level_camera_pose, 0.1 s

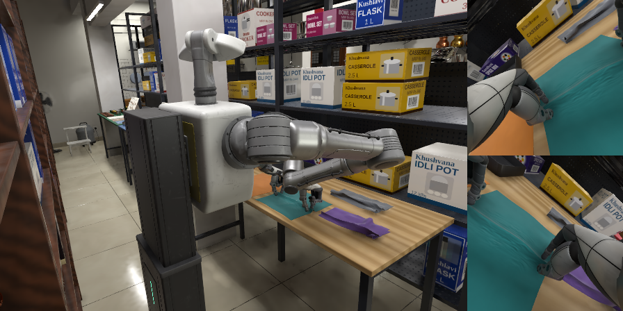R 289 580 1143, 1 100 0, 83 -1 55, 4, tips 16 36 134, 17 66 136, 7 47 80, -11 43 71. L 185 580 1319, 1 100 1, -83 1 -56, 6, tips 16 -35 134, 16 -68 136, 7 -47 80, -11 -44 71. Base. Camera 597, -2 28 96, 100 6 0
R572645536501600500583499555004t500500500i500500500m500500500r500500500 L546645580501600501417501444006t500500500i500500500m500500500r500500500 B500500500

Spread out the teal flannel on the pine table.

R571646535500600500583500555000t501503500i501494499m499500500 L545646579500600500417500444001t501497500i501505500m500500501r500501500
